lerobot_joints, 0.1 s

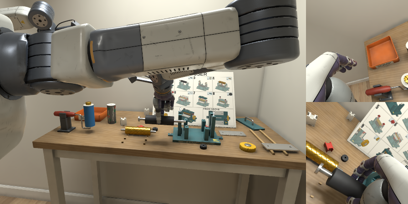R joints 68 115 -80 132 62 -49 49, 362 -480 101, 0 1 -100, 95 -30 0, 29, tips 15 24 124, 25 68 125, 7 68 125, -9 41 57, -21 41 53. L joints 106 5 -81 94 -111 98 -94, 512 -97 276, 0 0 -100, -100 0 0, 96, tips 15 12 123, 21 -106 124, 4 -106 125, -13 -107 122, -28 -104 102. Torso joints 621. Base. Camera -299 -344 335, 96 -16 -24, -16 -99 1
{"right_j1.pos": 68.5, "right_j2.pos": 114.8, "right_j3.pos": -80.3, "right_j4.pos": 132.1, "right_j5.pos": 62.4, "right_j6.pos": -48.6, "right_j7.pos": 49.1, "right_grip.pos": 31, "right_thumb_x.pos": 14.7, "right_thumb_y.pos": 23.6, "right_thumb_z.pos": 124.4, "right_index_x.pos": 24.8, "right_index_y.pos": 67.5, "right_index_z.pos": 125.1, "right_middle_x.pos": 7.0, "right_middle_y.pos": 68.4, "right_middle_z.pos": 124.8, "right_ring_x.pos": -9.4, "right_ring_y.pos": 40.8, "right_ring_z.pos": 57.4, "right_little_x.pos": -21.4, "right_little_y.pos": 40.9, "right_little_z.pos": 52.6, "left_j1.pos": 105.7, "left_j2.pos": 4.8, "left_j3.pos": -81.0, "left_j4.pos": 93.9, "left_j5.pos": -110.9, "left_j6.pos": 98.0, "left_j7.pos": -94.1, "left_grip.pos": 100, "left_thumb_x.pos": 15.0, "left_thumb_y.pos": 12.0, "left_thumb_z.pos": 123.1, "left_index_x.pos": 21.1, "left_index_y.pos": -105.6, "left_index_z.pos": 124.2, "left_middle_x.pos": 4.0, "left_middle_y.pos": -106.2, "left_middle_z.pos": 125.3, "left_ring_x.pos": -12.6, "left_ring_y.pos": -106.9, "left_ring_z.pos": 121.5, "left_little_x.pos": -28.2, "left_little_y.pos": -104.4, "left_little_z.pos": 102.2, "t1.pos": 620.6, "forward.pos": 0.0, "left.pos": 0.0, "turn_left.pos": 0.0}

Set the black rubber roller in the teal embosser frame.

{"right_j1.pos": 68.8, "right_j2.pos": 118.3, "right_j3.pos": -76.4, "right_j4.pos": 124.6, "right_j5.pos": 75.5, "right_j6.pos": -47.3, "right_j7.pos": 33.9, "right_grip.pos": 15, "right_thumb_x.pos": 19.0, "right_thumb_y.pos": 61.3, "right_thumb_z.pos": 109.2, "right_index_x.pos": 21.5, "right_index_y.pos": 48.2, "right_index_z.pos": 118.4, "right_middle_x.pos": 5.2, "right_middle_y.pos": 50.5, "right_middle_z.pos": 117.0, "right_ring_x.pos": -9.9, "right_ring_y.pos": 41.4, "right_ring_z.pos": 56.7, "right_little_x.pos": -21.4, "right_little_y.pos": 41.9, "right_little_z.pos": 50.7, "left_j1.pos": 105.7, "left_j2.pos": 4.8, "left_j3.pos": -81.0, "left_j4.pos": 93.8, "left_j5.pos": -110.9, "left_j6.pos": 98.0, "left_j7.pos": -94.1, "left_grip.pos": 100, "left_thumb_x.pos": 15.0, "left_thumb_y.pos": 12.0, "left_thumb_z.pos": 123.1, "left_index_x.pos": 21.1, "left_index_y.pos": -105.6, "left_index_z.pos": 124.2, "left_middle_x.pos": 4.0, "left_middle_y.pos": -106.2, "left_middle_z.pos": 125.3, "left_ring_x.pos": -12.6, "left_ring_y.pos": -106.9, "left_ring_z.pos": 121.5, "left_little_x.pos": -28.2, "left_little_y.pos": -104.4, "left_little_z.pos": 102.2, "t1.pos": 620.2, "forward.pos": 0.0, "left.pos": 0.0, "turn_left.pos": 0.0}
